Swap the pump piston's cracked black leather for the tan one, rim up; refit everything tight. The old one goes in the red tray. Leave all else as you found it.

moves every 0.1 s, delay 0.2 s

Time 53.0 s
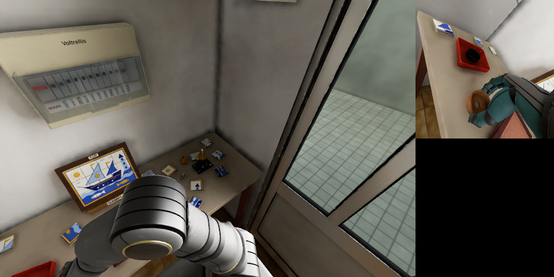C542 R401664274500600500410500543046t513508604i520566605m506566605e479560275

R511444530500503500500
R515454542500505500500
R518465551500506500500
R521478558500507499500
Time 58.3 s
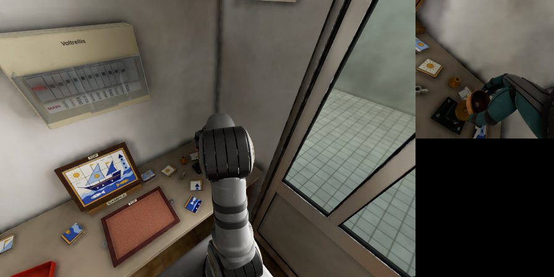C542 R489642389500600500451500587046t513508604i520566605m505566605e503557300

R500523500
R500520500
R500516500
R500509500
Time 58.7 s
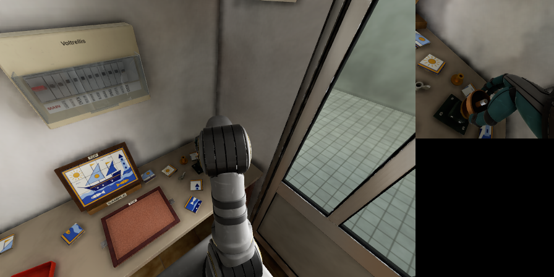C542 R489650389500600500451500587046t513508604i520567605m505567605e503559304

Rt500507500i500497500m500497500
R500501500t500502500i500499500m500499500
Rt500499500i500501500m500501500
Rt500499500i500501500
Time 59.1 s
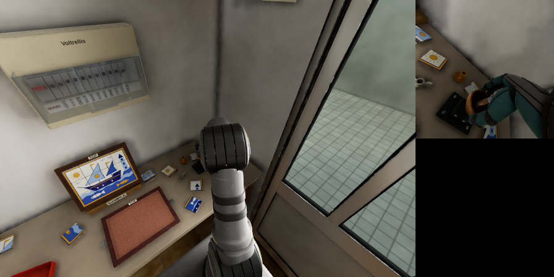C542 R489653389500600500451500587046t513508604i520567605m505567605e503560305

Rt500498500i500502500m500502500
Rt500498500i500502500m500502500
Rt500494500i500507500m500507500
Rt500491500i500511500m500511500
Rt500494500
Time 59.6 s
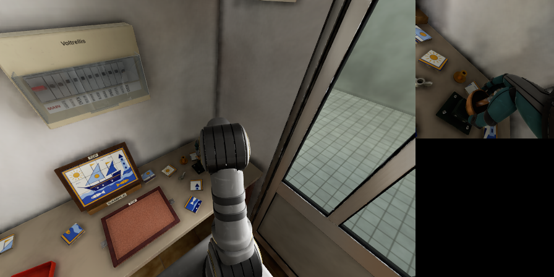C542 R489653389500600500451500587052t512505604i520570605m505570605e503560305

hold
Rm501501500
hold
hold
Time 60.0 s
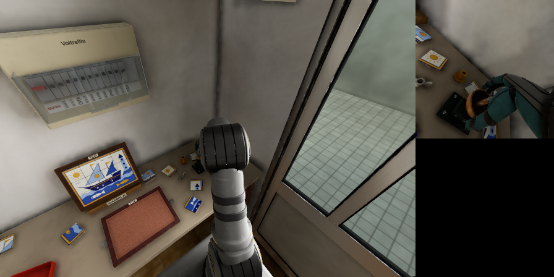C542 R489653389500600500451500587069t512498604i520580605m505580606e503560305

R500494501
R500488501
R500475501t500501500
R500466500
R496463502
R490468504t500502500i500497500m500498500
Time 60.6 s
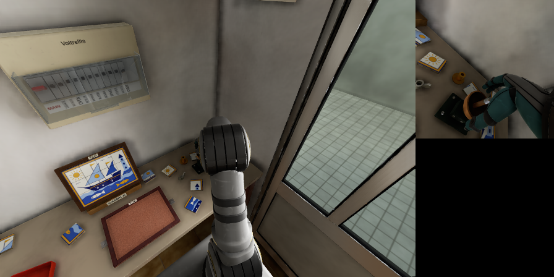C542 R489648389500600500451500587069t512498604i520580605m506580606e503558302

R477480510t500508500i500491500m500492500
R464490514t500512500i500488500m500489500
R455502518t500511500i500488500m500488500
R452512519t500510500i500495500m500495500
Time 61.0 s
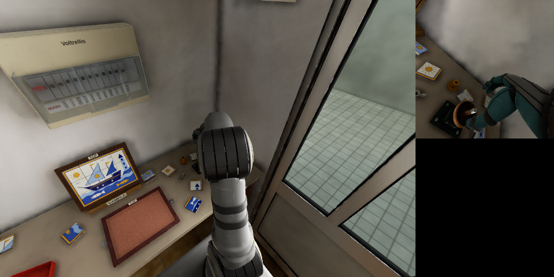C542 R484638391500600500451500587059t512503605i520574605m506575606e501557300

R460526516t500503500i500495500m500494500e476517521
R470539511t500503500
R484546506t500501500i500498500m500498500
R493545502t500506499i499496500m500497499
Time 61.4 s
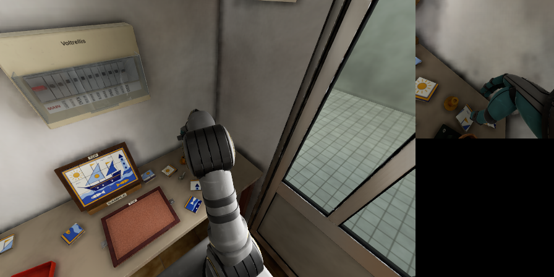C542 R469643397501600499451501587040t513513605i520565605m506566606e493563307

R499535501t500501500i500499500m500499500
R501524500
R501512500m500501500
Ri500501500
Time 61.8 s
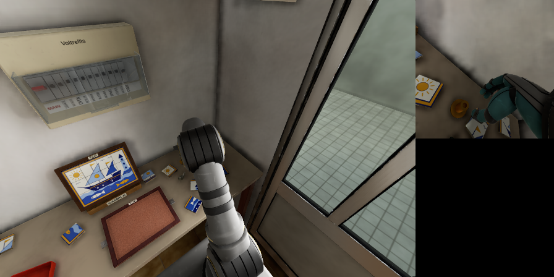C542 R466656398500600499451501587034t513516604i520562605m506563605e493567312

hold
hold
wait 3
R497504499
R495510498
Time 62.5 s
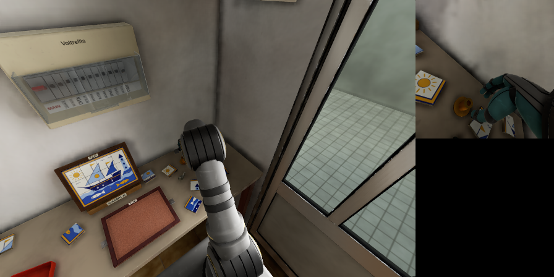C542 R466660398500600500451500587036t512515605i520563605m506564605e493568314

R494520497
R495526498
R497526498
R499521500
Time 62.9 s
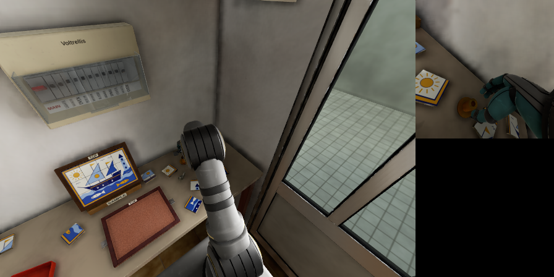C542 R464665397500600500451500587036t512515605i520563605m506564605e493570316

R500512500
hold
hold
Rt500503500i500497500m500497500
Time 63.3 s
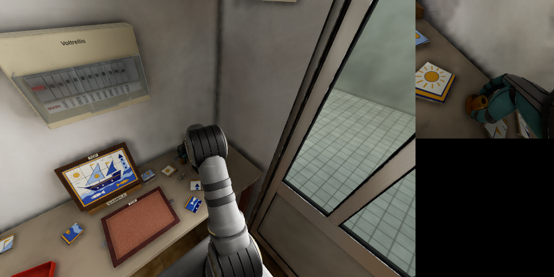C542 R464671397500600500451500587036t512515605i520563605m506564605e495572319

Rt500506500i500495500m500495500
Ri500495500
Rt500505500i500495500m500495500
Rt500504500i500495500m500495500
Rt500505500i500495500m500495500
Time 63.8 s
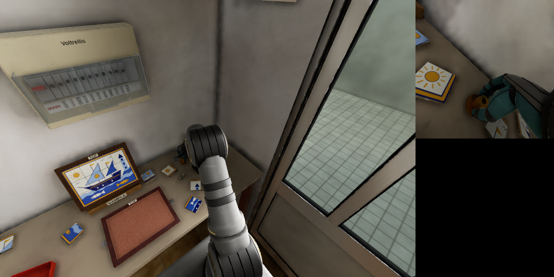C542 R464671397500600500451500587028t513519605i520559605m506560605e495572319

Rt500505500i500494500m500495500
Rt500500499i500494500m500495500
Rt500502499i500499499m500499499
Rt501508498i499498499m500498499
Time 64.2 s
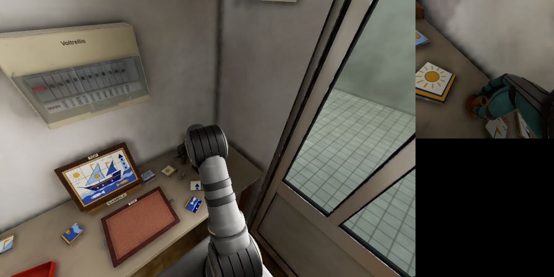C542 R464671397500600500451500587018t513523605i520554606m506555605e495572319

Rt501515496i499497498m499497498
Rt502516496i499494498m499494498
Rt501514496
Ri499493498
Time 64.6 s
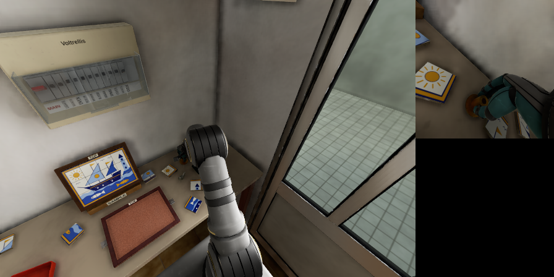C542 R464671397500600500451500587017t513524604i520553605m505554605e495572319

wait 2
R500494500
R500486500
R500471500
R500458500
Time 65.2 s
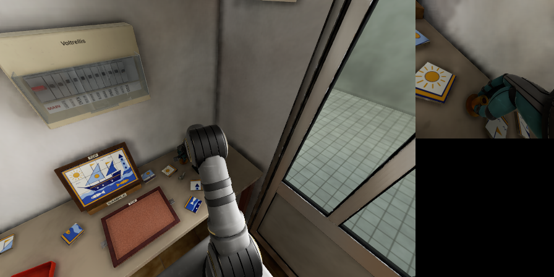C542 R464671397500600500451500587016t513525604i520553605m505554605e495572319

R501446500
R502440500
R509439498
R518444495
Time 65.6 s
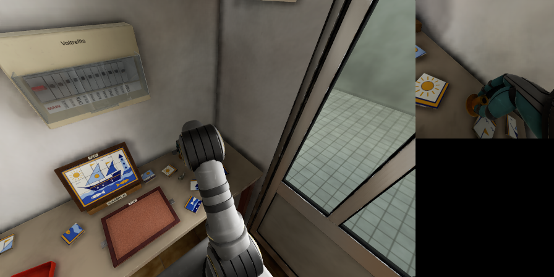C542 R464655397500600500451500587016t513525604i520553605m505554605e492565310

R533457490
R545472487
R551487485
R549496485
